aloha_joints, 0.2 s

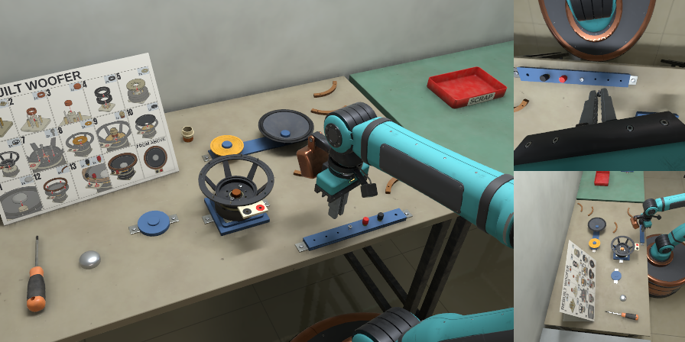R joints -18 -36 138 0 78 -7, 283 73 80, 1 0 -100, -42 91 0, 8. Camera -450 467 901, 72 -21 -66, -25 -97 3
[-0.319, -0.630, 2.400, -0.003, 1.367, -0.119, 0.07]

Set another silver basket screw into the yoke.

[-0.435, -0.555, 2.292, -0.003, 1.407, -0.116, 0.00]
